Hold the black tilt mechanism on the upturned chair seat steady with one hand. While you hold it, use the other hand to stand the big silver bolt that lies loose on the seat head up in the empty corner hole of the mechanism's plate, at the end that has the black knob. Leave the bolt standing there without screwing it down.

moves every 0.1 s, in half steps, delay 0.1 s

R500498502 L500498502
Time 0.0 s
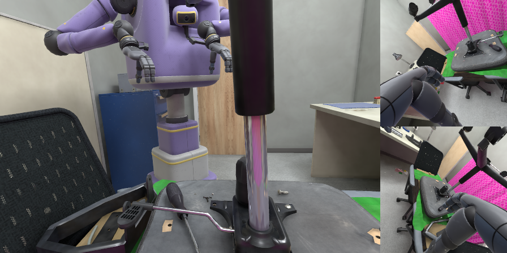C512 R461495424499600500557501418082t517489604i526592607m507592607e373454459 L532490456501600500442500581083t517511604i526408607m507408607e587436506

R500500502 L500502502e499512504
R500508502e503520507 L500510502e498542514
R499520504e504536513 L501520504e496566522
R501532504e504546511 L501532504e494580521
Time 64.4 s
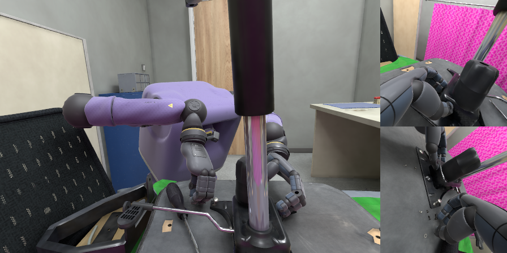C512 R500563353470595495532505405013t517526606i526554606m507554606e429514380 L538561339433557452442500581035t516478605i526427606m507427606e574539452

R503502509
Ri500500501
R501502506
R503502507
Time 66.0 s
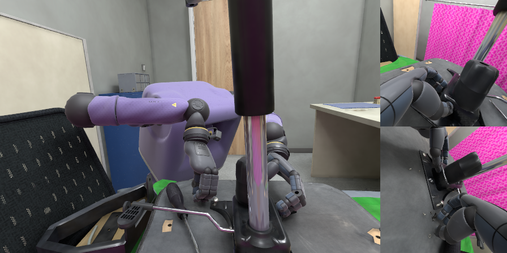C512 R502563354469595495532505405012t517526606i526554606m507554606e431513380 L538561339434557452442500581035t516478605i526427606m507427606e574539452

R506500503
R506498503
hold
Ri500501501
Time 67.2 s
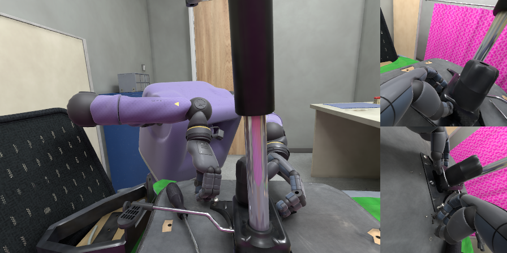C512 R504562354469595495532506406013t517526606i526555607m507555607e433511380 L538561339434557452442500581035t516478605i526427606m507427606e574538452

R502476498501504494500i500499500
R507474495502506488500
R512480490501508484500
R515488484501510482500
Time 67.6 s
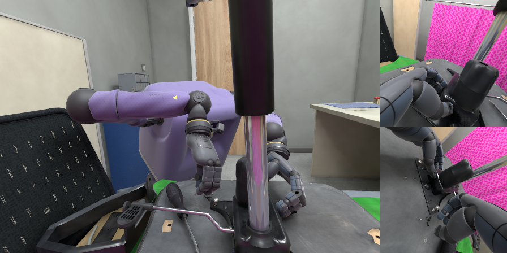C512 R504558354473596496530505405013t517526606i526554607m507554607e432511380 L538561339433557452442500581035t516478605i526427606m507427606e574538452

R517496481501510480500
R519500481501510480500
R517504485501508482500
R512504488502506488500
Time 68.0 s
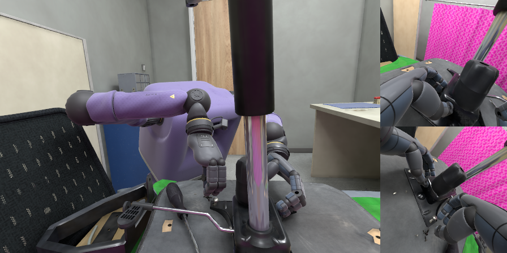C512 R509558349489599499523502403013t517526606i526554607m507554606e431513380 L538561339434557452442500581035t516478605i526427606m507427606e574538452

R507502493501504492500
R504502499
R502500500498500498500
hold
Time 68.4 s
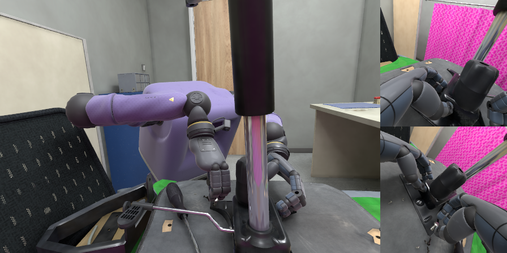C512 R510559348494600500521501402013t517526606i526554607m507554606e431514380 L538561339434557452442500581035t516478605i526427606m507427606e574538452

hold
R498500502t500495500i500505500m500505500
R498504502
R498508502
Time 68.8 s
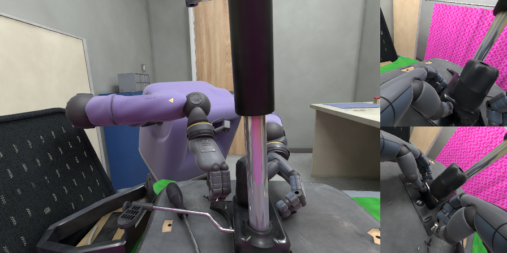C512 R510559347494600499521500402017t517524606i526557607m507557607e431514380 L538561339433557452442500581035t516478605i526427606m507427606e574538452

R500508500i500501500m500501500
R500510500
R500510502
R499506504
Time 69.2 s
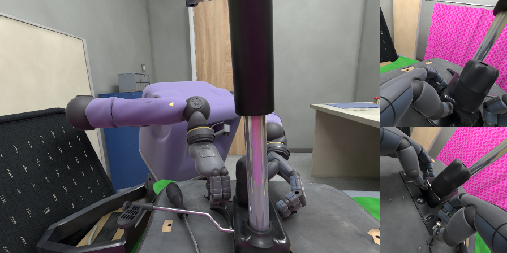C512 R510562347494600499521500402022t517521606i526559607m507559607e431515379 L538561339433557452442500581035t516478605i526427606m507427606e574538452

R499502506
R501500508
R501498508
R501496508
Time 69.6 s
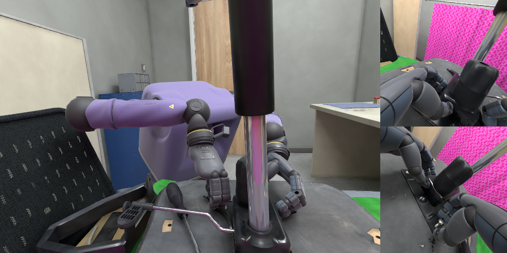C512 R510563348494600499521500402022t517521606i526559607m507559607e431516379 L538561339434557452442500581035t516478605i526427606m507427606e574538452

R499496506
R499496506
R499496506
R499496506
